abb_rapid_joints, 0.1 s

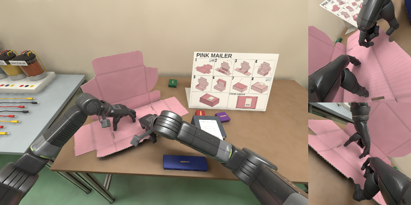R joints 46 18 -60 116 25 -85 39, 415 30 36, 6 2 -100, 85 53 6, 30, tips 15 16 108, 16 78 107, 6 43 74, -10 40 66, -21 39 60. L joints 39 36 -36 101 60 -73 -15, 484 144 16, 2 -1 -100, -59 80 -2, 87, tips 11 4 125, 23 -95 126, 6 -100 125, -10 -40 63, -21 -39 57. Torso joints 308. Base. Head 0 42. Camera 87 0 544, 72 0 -69, 0 -100 0
T_ROB_R: MoveAbsJ [45.7,18.3,-60.4,115.5,24.7,-85.2,39.3], vmax, fine, tool0;
T_ROB_R: g_MoveTo 29.6;
T_ROB_R: Set_thumb [14.6,16.1,107.6];
T_ROB_R: Set_index [16.2,77.8,107.2];
T_ROB_R: Set_middle [6.4,43.5,73.9];
T_ROB_R: Set_ring [-10.0,40.2,65.8];
T_ROB_R: Set_little [-21.4,38.9,59.7];
T_ROB_L: MoveAbsJ [38.5,35.8,-35.9,101.5,60.2,-72.8,-15.4], vmax, fine, tool0;
T_ROB_L: g_MoveTo 86.7;
T_ROB_L: Set_thumb [10.7,4.0,124.8];
T_ROB_L: Set_index [22.8,-95.0,126.3];
T_ROB_L: Set_middle [6.1,-100.2,125.0];
T_ROB_L: Set_ring [-9.7,-40.0,63.2];
T_ROB_L: Set_little [-20.6,-38.7,56.8];
Set_torso [307.9];
Set_base [0.0,0.0,0.0];
Set_head [-0.1,42.0];

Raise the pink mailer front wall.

T_ROB_R: MoveAbsJ [49.0,15.5,-58.9,110.7,28.2,-86.3,37.5], vmax, fine, tool0;
T_ROB_R: g_MoveTo 25.2;
T_ROB_R: Set_thumb [15.4,19.8,105.2];
T_ROB_R: Set_index [16.2,77.9,107.2];
T_ROB_R: Set_middle [6.4,43.4,73.3];
T_ROB_R: Set_ring [-10.0,40.2,65.0];
T_ROB_R: Set_little [-21.3,39.1,59.7];
T_ROB_L: MoveAbsJ [37.7,35.7,-36.2,100.7,60.3,-72.2,-15.9], vmax, fine, tool0;
T_ROB_L: g_MoveTo 67.5;
T_ROB_L: Set_thumb [14.8,-6.0,126.8];
T_ROB_L: Set_index [23.8,-95.0,127.3];
T_ROB_L: Set_middle [6.1,-96.2,126.0];
T_ROB_L: Set_ring [-9.7,-40.0,60.9];
T_ROB_L: Set_little [-20.0,-39.7,54.5];
Set_base [-0.2,-0.2,0.0];
